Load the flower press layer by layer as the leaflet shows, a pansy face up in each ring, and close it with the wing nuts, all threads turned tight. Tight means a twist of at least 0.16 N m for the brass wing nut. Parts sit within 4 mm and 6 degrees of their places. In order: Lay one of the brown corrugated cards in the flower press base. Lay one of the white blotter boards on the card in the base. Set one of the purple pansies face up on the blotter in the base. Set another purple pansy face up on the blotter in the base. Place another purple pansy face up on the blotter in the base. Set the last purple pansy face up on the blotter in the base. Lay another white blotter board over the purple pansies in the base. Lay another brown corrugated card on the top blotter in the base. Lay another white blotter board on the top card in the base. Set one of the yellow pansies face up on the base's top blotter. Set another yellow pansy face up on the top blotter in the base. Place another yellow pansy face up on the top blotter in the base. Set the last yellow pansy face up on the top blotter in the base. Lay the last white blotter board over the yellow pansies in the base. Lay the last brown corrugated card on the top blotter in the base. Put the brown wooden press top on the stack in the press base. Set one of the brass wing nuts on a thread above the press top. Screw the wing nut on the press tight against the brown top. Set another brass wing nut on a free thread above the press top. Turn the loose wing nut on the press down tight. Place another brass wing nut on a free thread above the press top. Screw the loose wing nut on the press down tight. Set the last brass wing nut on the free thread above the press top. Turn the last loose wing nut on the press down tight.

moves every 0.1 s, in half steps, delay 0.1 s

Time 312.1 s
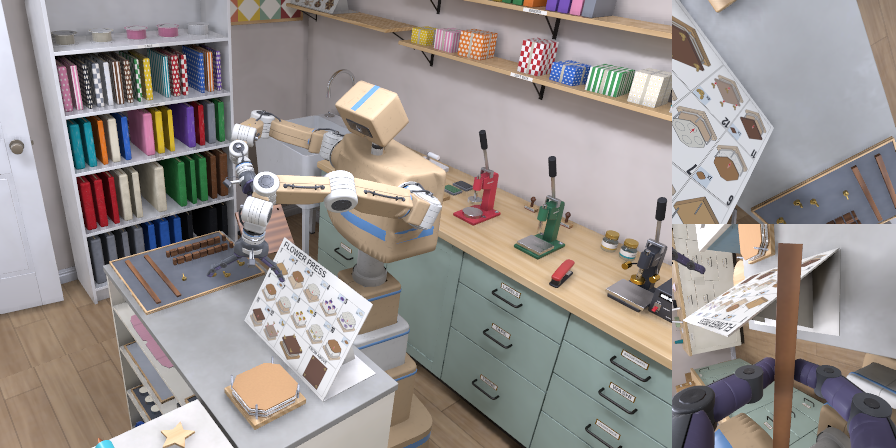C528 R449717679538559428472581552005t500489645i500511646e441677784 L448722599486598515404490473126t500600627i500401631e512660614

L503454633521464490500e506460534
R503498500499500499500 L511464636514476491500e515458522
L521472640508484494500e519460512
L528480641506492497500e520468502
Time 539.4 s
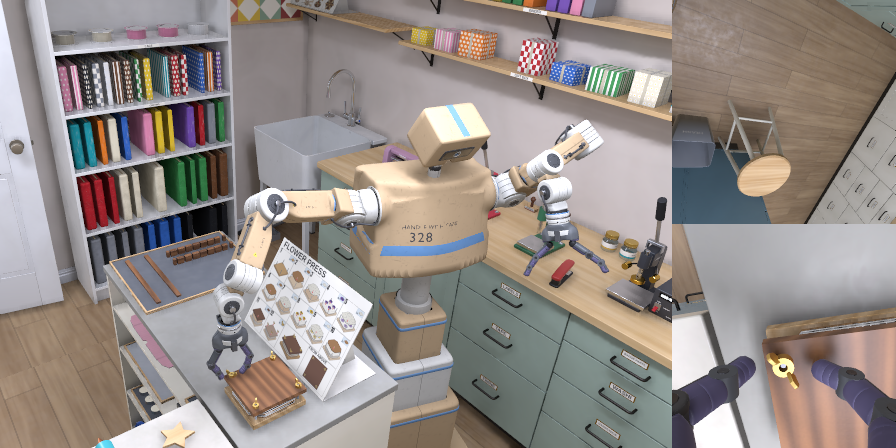C528 R444768546500600500585500553040t500471646i500528646e463667592 L665705582521591463582463456126t500601627i500400630e684631650

R500496503500386500500
R502496504499386499500
R502496504499386499500
R502496504499386501500
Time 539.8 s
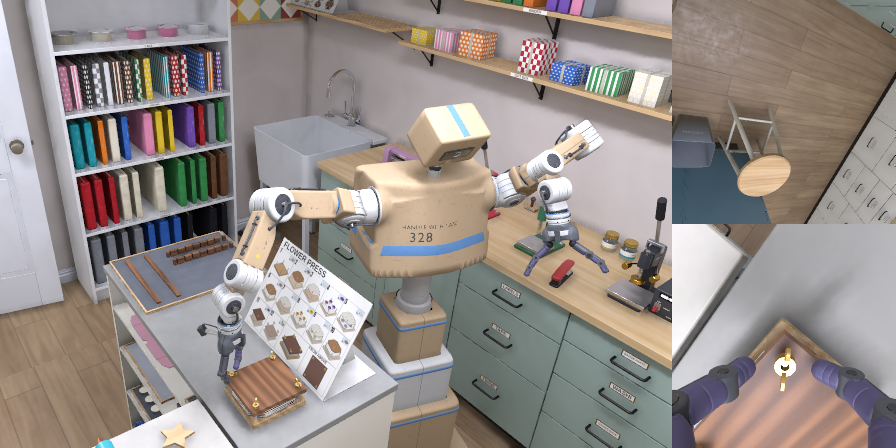C528 R444768546500600500517500599040t500471646i500528646e467663589 L665705582521591463582463456126t500601627i500400630e684631650

R500496503499384501500
R501496501499386499500
R502496504499386499500
R502496504500386500500
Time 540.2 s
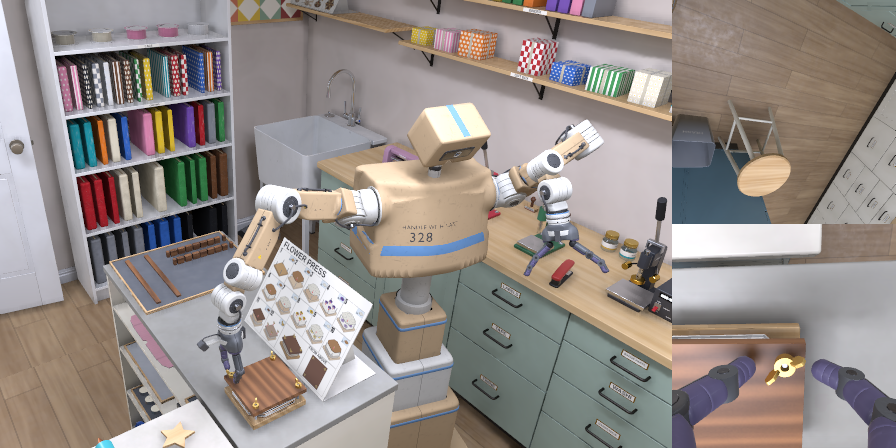C528 R444768546500600500430500571040t500471646i500528646e473661585 L665705582521591463582463456126t500601627i500400630e684631650

R500496503500384500500
R500496503500386500500
R500496503499386499500
R502496504499396499500
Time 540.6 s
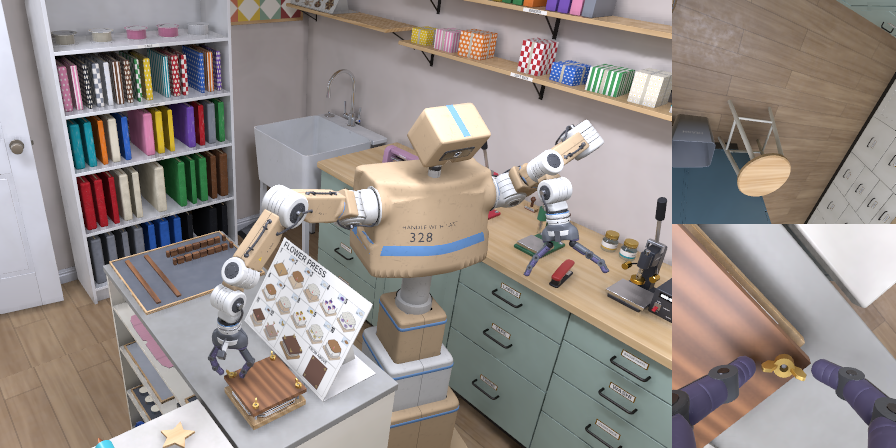C528 R444768546500600501400500494040t500471646i500528646e477661581 L665705582521591463582463456126t500601627i500400630e684631650

R500496503500436500500
R502496504500476500500
hold
hold
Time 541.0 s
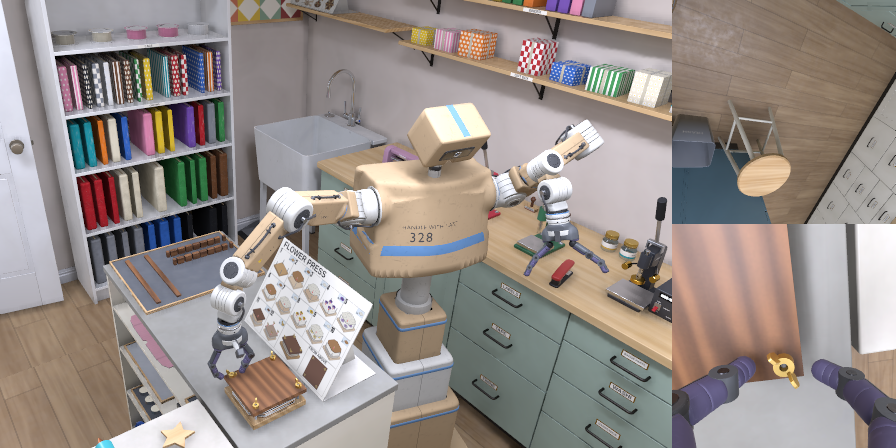C528 R444768546500600500410500456040t500471646i500528646e479661580 L665705582521591463582463456126t500601627i500400630e684631650

hold
R501496501
hold
R502496504
hold
R500496503
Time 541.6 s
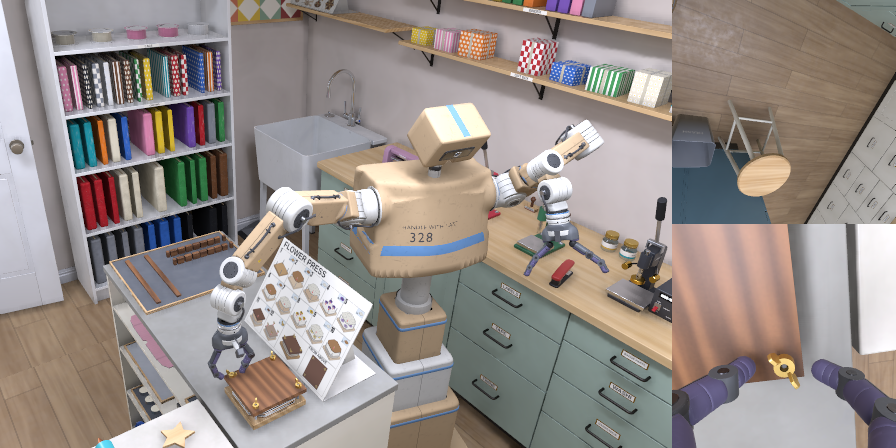C528 R444768546500600500410500457040t500471646i500528646e479661580 L665705582521591463582463456126t500601627i500400630e684631650

hold
Ri500499500
Rt500504500i500495500
R501498501
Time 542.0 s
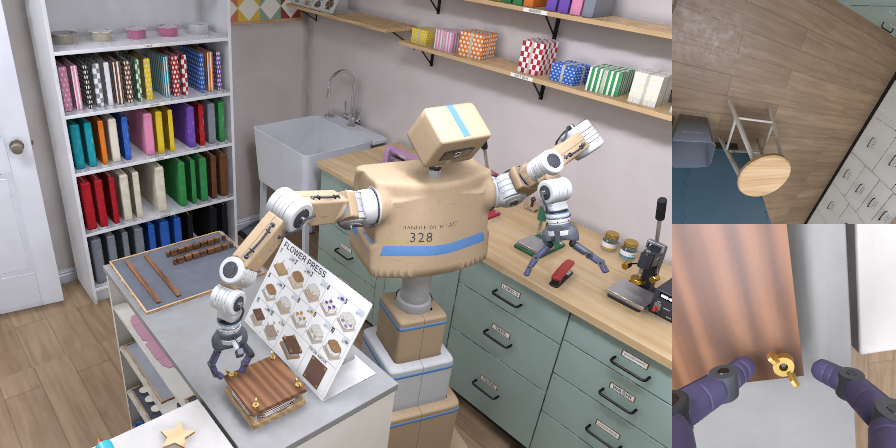C528 R443768546500600500410500457040t500471646i500528646e478661580 L665705582521591463582463456126t500601627i500400630e684631650

R501500501i500495500
R502500504t500504500i500495500
Ri500495500
Rt500504500i500495500
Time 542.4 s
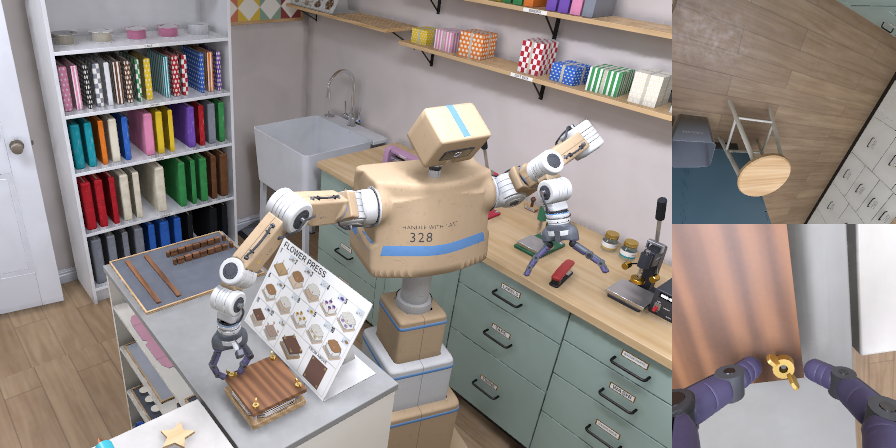C528 R443768546500600500410500457027t500477645i500521646e478662580 L665705582521591463582463456126t500601627i500400630e684631650

Rt500504500i500495500
R501498501i500495500
Rt500504501i500495500
Rt500504501i500495500
